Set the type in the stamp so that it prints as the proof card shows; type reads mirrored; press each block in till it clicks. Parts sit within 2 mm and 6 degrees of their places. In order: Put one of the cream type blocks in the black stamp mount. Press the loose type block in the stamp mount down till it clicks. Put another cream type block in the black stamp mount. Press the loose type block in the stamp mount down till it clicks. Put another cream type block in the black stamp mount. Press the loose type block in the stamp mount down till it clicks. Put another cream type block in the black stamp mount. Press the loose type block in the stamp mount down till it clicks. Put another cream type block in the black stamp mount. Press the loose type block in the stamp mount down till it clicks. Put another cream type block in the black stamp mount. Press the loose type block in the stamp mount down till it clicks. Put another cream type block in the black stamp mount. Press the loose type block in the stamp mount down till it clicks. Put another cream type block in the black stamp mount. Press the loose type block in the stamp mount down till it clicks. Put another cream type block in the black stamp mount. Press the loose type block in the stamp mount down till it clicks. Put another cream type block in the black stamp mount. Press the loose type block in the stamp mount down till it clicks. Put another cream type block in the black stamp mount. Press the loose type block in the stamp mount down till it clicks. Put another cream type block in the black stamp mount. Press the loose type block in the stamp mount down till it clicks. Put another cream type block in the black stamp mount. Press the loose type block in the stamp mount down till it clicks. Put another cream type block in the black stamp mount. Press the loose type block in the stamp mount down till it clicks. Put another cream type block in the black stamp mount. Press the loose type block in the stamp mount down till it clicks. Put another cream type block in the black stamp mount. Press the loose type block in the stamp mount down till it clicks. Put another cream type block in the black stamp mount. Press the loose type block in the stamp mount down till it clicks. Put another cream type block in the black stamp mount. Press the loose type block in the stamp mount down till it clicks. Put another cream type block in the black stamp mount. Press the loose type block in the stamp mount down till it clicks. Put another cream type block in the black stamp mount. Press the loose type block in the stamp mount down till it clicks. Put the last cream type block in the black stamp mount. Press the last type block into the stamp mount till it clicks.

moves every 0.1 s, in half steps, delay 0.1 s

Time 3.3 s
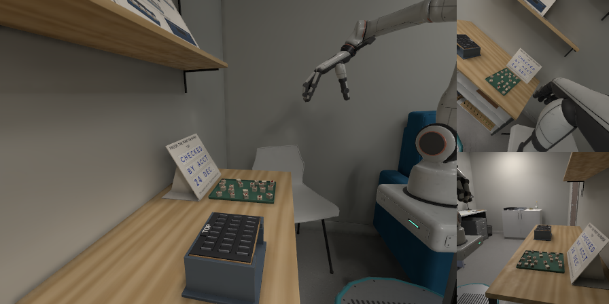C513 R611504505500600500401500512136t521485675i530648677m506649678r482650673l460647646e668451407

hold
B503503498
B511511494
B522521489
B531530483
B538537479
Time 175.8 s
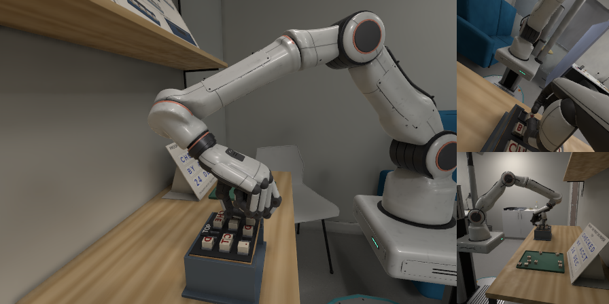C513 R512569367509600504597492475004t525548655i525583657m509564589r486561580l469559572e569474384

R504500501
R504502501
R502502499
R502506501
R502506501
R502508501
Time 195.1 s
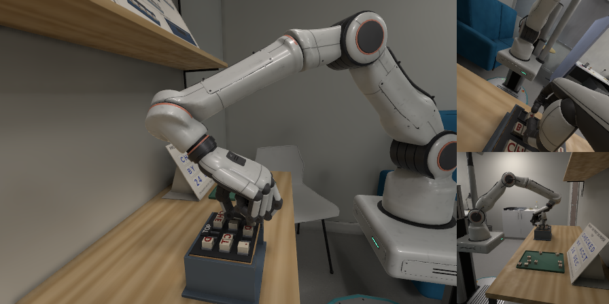C513 R512569367509599511597494476004t525548654i526583656m509564589r486561580l469559572e568475381

R501498504
R501498502
R502498501
hold
hold
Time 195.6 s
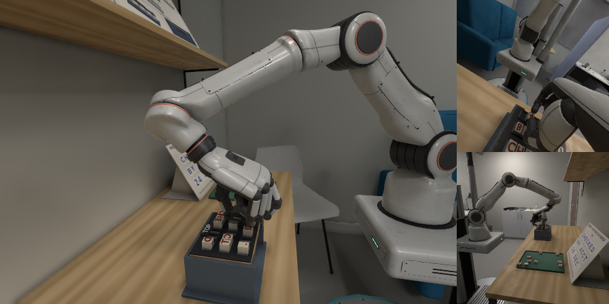C513 R512569367509599511597494476004t525548654i526583657m509564589r486561580l469559572e568475381

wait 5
R502500501500502500500
R502502501500504500500
R502504501
hold
R502506501
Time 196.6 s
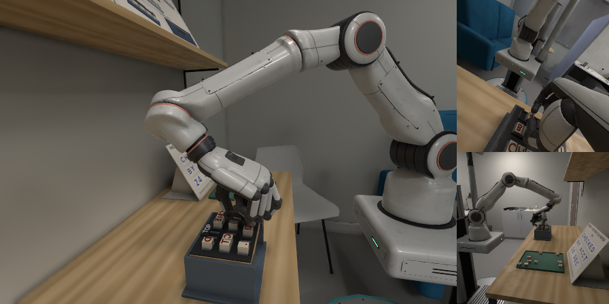C513 R512569367509599511596494474004t525548654i526583657m509564589r486561580l469559572e568475382

R502508501
hold
hold
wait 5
R503506503
R505504503
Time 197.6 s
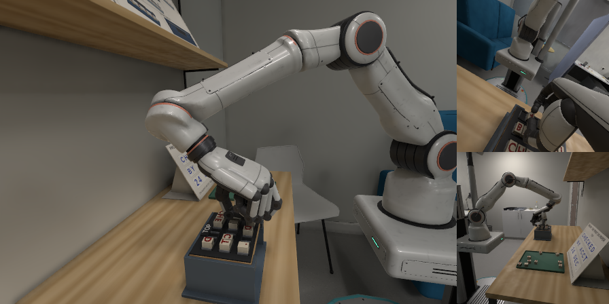C513 R512570367509599511596494474004t525548654i526583657m509564589r486561580l469559572e568475382

hold
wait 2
R505506503
hold
hold
R503502503t501504499i500496498
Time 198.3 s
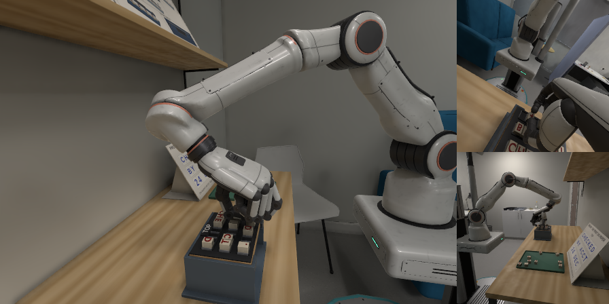C513 R512569367509599511596494474004t525548654i526583657m509564589r486561580l469559572e568475382

R503500503t501500500i500499500
R502498501t500499500i500501500
R503496503498500501500t500498500i500502500
R503490505486498504500
R504484507477498506500i500502500m500499502r500499501l500499501
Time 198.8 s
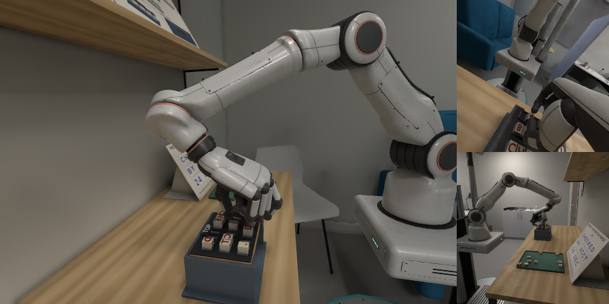C513 R512569367509599509597494475007t525547654i526585657m509564589r486561580l469559572e569474383

R503488505481500505500t500501500m500499507r500500505l501498505
R501494502492500502500m500499508r500498505l501498504
Ri499501500m500500509r500498509l501498507
R502498501m500500508r500498507l500499505
Rm500500503r500499506l500500504
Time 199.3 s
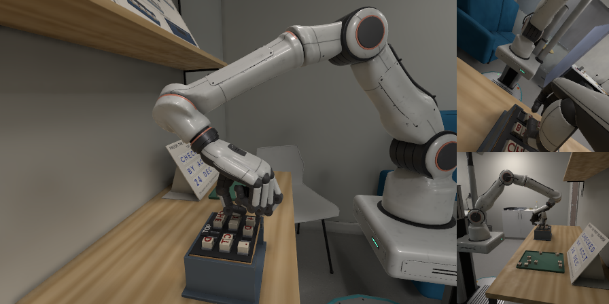C513 R511567367506600499597494476006t525547654i525587657m509563600r486558588l469556579e571472385

Rm500500503r500500503l501500502
Rr500500503l501500502
Rm499500503l501500502
Rm499499502
Rt499502501i500497500l501499501
Rt500504501i501494500
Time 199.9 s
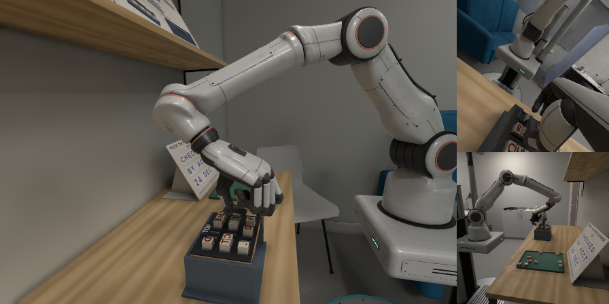C513 R512567367506600499597494476005t525548654i525587657m509561605r486557594l470556584e571472385

Rt500504500
Rt500504500i501494499
Ri500494499
Rt499503500i500494500
Rt500503500i501495500
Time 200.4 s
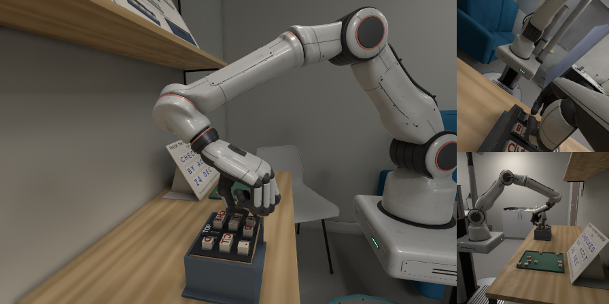C513 R512567367506600499597494476000t524553655i526578657m509561605r486557594l470555584e571472385

Rt500504500i501496500
Rt500504500
Rt500501499i500499499
Rt500502498i500496498m500501499r500500499
Rm500500496r500500496l500501497
Rm500500495l501500496
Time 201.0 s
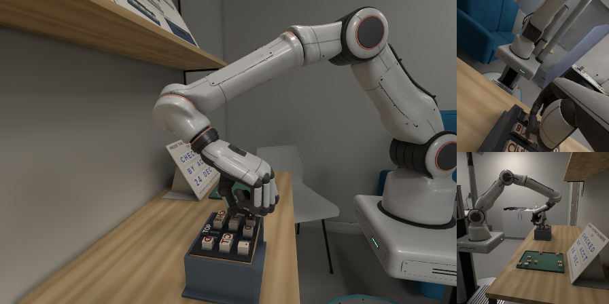C513 R512567367506600499597494476000t524557654i527574657m509562603r486557593l470555583e571472385

Rm500500496r500500496l501501496
R502500501i501498499m500500496r500501496l500501497
R502504501m500501497
R502506501r500501498
R502506501
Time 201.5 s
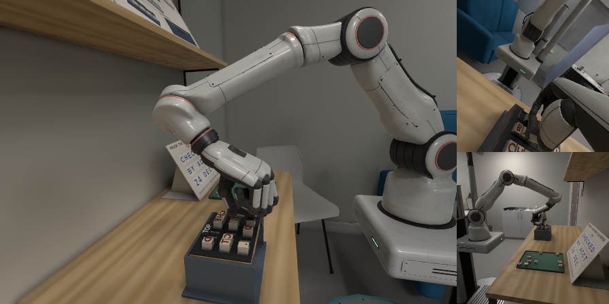C513 R512568367506600499597494476000t524556654i527574657m509562597r486558587l469557579e570472385

R502510501r500501499
R502516501
R502522501t501504499i501496499
R502524501t501507498i500494498m500500497r499501498l500501498
R503524503t501507498i500493498m500500496r499501496l501501497
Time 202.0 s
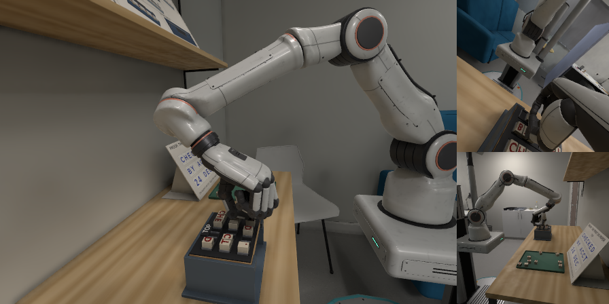C513 R512570367505600499597494476000t524557653i528573655m509563596r486559586l469557578e570472385

Rm500500496l501501497
R502524501m500501496r500501496l500501497
Rl500501497
R502522501m500501497r500501497
R502512501r500501498
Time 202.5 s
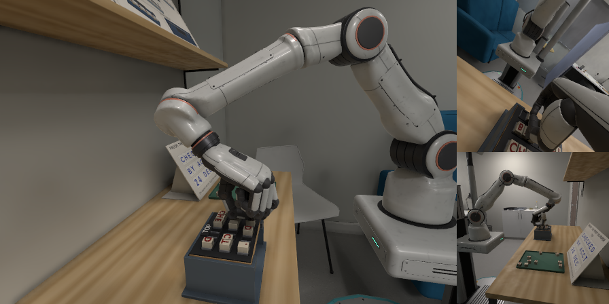C513 R512570367505600499597495476000t524557652i527573654m509564590r486560580l469559573e570472385

R502500501
R503494505
R503490512
R506484531499498498500
R510482553500494500500i501494497
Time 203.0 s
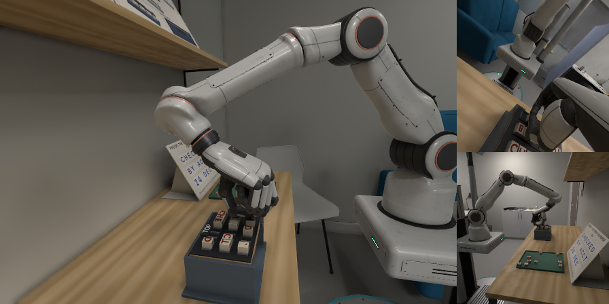C513 R512568370506600499597494477000t524557654i527572656m509564589r486561579l469559572e571472386

R514484581500484500500t501503498i500499498m500500503r500499502l501499502
R517488601500474500500t501495500i499508500m500495506r500497508l502496504
R519494615499462498500t500489500i498514500m500498513r500498507l501498510
R520498621501452498500t500489501i498513501m500500508r500498510l500499506
R520502621504450499500m500500504l500500503
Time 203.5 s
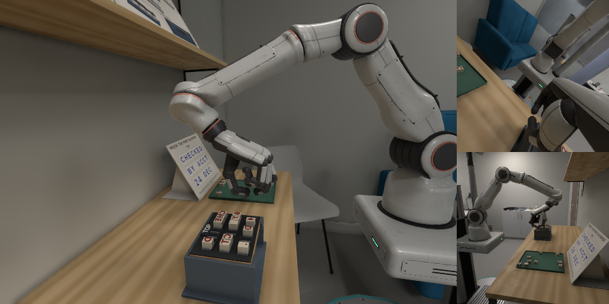C513 R516565397506600498600494505005t524547654i525586656m509561600r486557589l470556581e576467393

R521504623504448499500m500500503r500499504l500500503
R521506623504446499500i500501500r500500502
R521508623506448498500m500500503
R520512621506448500500m500501503l501500501
R520514619504448501500
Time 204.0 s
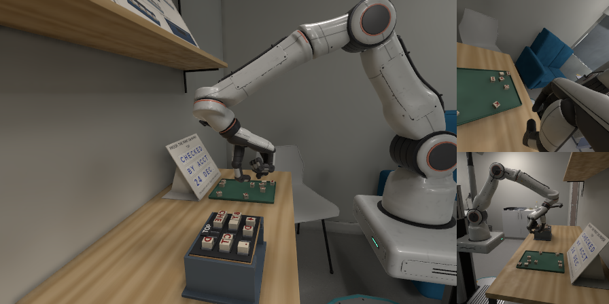C513 R521568431505600502586494551009t524545654i525589657m509561604r486557594l470556584e584462398

R520516621504448501500
R518520621504448501500
R518526620504446501500
R519530615504448501500
R516536597504454501500
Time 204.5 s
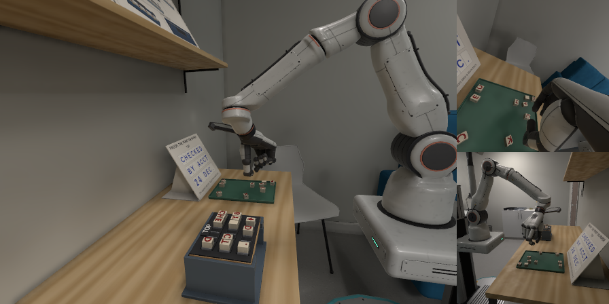C513 R526575463504600504551494586009t524545655i525589657m509562606r486557594l470556584e594458404

R512538575503460503500
R509536549503470503500
R507530525504480501500
R503520510504490501500
R501512504
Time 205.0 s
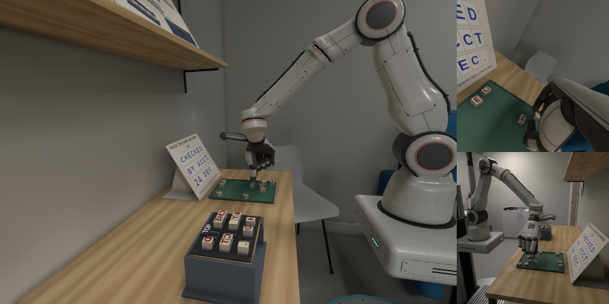C513 R528584476503600505529494596009t524545654i525589657m509562606r486557594l470556584e596458407

hold
R502502499
hold
hold
hold
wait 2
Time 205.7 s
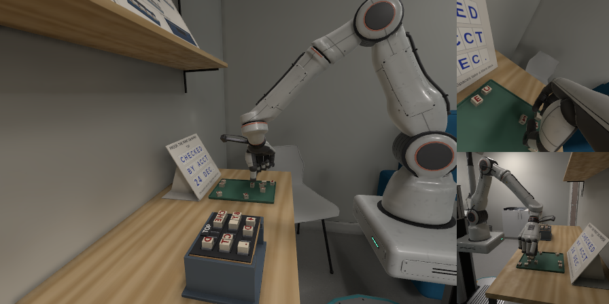C513 R528585476502600506529493596009t524545654i525589657m509562606r486557594l470556584e595458407

R501500498
hold
R501500498
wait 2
R496506501
R493514504
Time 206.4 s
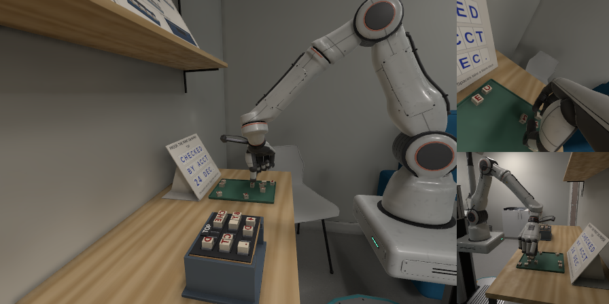C513 R527586476502600506529493596009t524545654i525589657m509562606r486557594l470556584e594458408

R493518504
R495520503
R496518501
R500514500501500502500
R502510499
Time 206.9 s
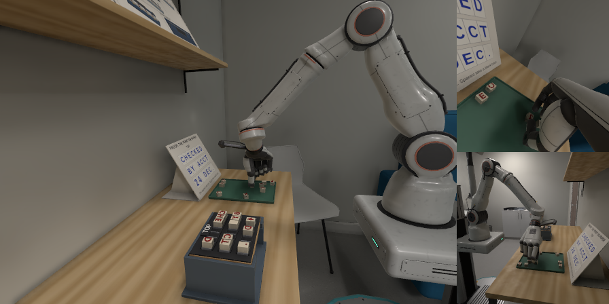C513 R526591477502600506529493596009t524545654i525589657m509562606r486557594l470556584e590460409

R502506499
hold
hold
Rt500503500i500497500
Rt500505500i500495500
Ri501495500
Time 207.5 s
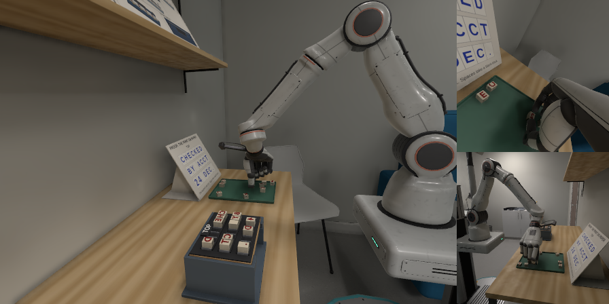C513 R526592476502600506529493595005t524548654i525586657m509562606r486557594l470556584e590460409

Rt500503500i501495500
Rt500499500i500498499
R502500499t500502498i500497497m500500497r500501497l500500498
Rm500499495r500500496l500500496
Rt501504498i501496499r500500496
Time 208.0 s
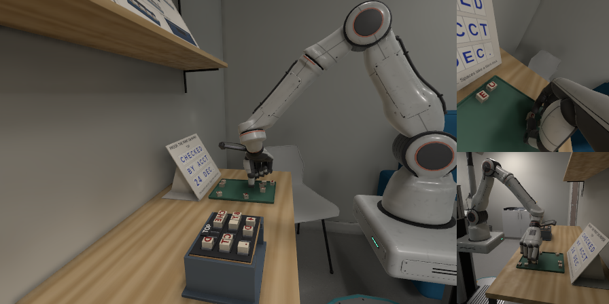C513 R526592476502600506529493595003t524548654i525584656m509562603r486557591l470556582e590460409

Rm500500496r500501496l500501497
Rm500501497
Rm500501497r499501497l501501498
R502498499
R502492499
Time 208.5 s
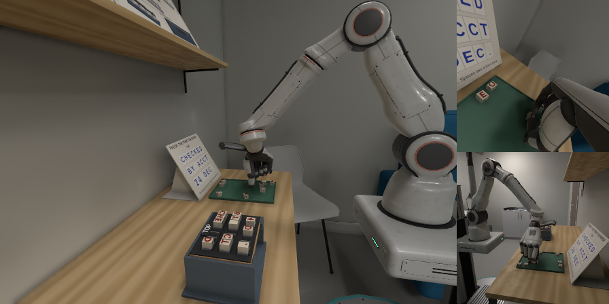C513 R526592476502600506529493595004t524548654i526584657m509562597r486558586l470557578e590460409

R501482498
R499464490500498500500
R498448478500492500500
R495432452500482500500
R494426425500472500500
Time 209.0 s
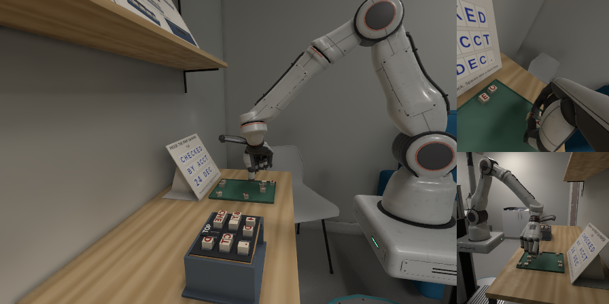C513 R525581471501600507522493597004t524548654i526584657m509562597r486558586l470557578e598456405

R491432405500460500500
R490448393499450498500
R488460387498446499500
R487466383496444501500
R489472383496444501500
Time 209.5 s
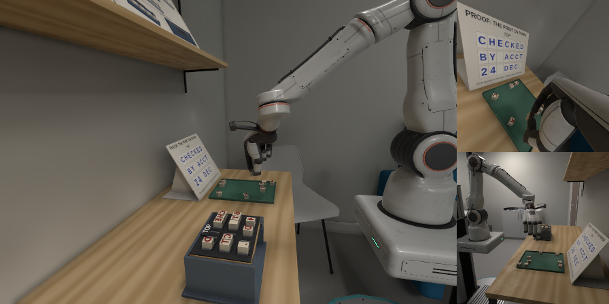C513 R521567442498600508478492597004t524548654i526584657m509562597r486558586l470557578e621451395

R489478381498444499500
R486484379496444499500
R484486380496444499500
R486490379496444499500
R486494379496444501500
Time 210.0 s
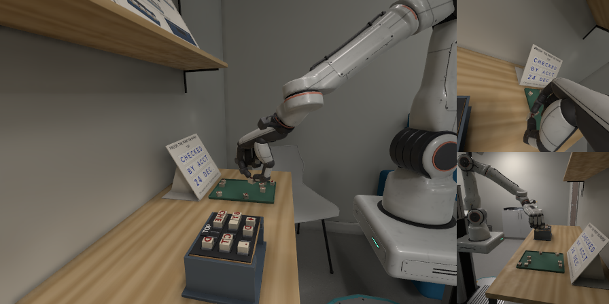C513 R517563410496600507432492573004t524548654i526584657m509562597r486558586l470557578e635451395

R484498380494444502500
R485500382494444500500
R488504393496450499500
R489506414496458499500
R491508436494468500500
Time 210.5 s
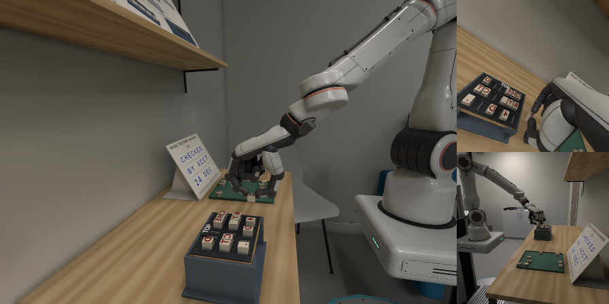C513 R513563380494600505406493534004t525548654i526584657m509562597r486558586l470557578e636451396

R495510458494478502500
R498508478496488501500
R500506492
hold
hold
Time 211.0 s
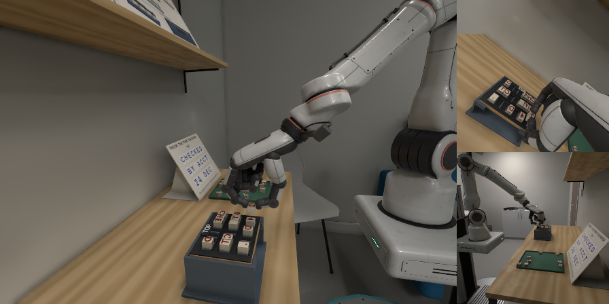C513 R513565374494600502403493524004t525548654i526584657m509562597r486558586l470557578e635451396

hold
R501500502498500501500
hold
hold
hold
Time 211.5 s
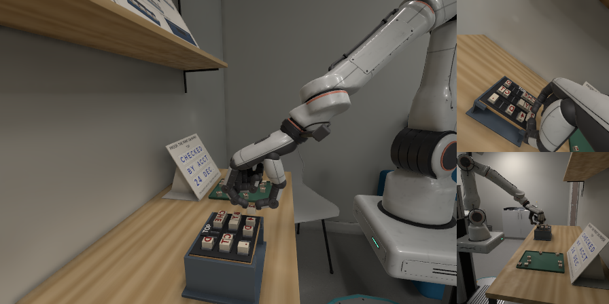C513 R512565374494600501403493524004t525548654i526584657m509562597r486558586l470557578e635451396

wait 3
R501504502498504499500
R501510504497506497500
R501514504
R502516501
R502514501
R502508501
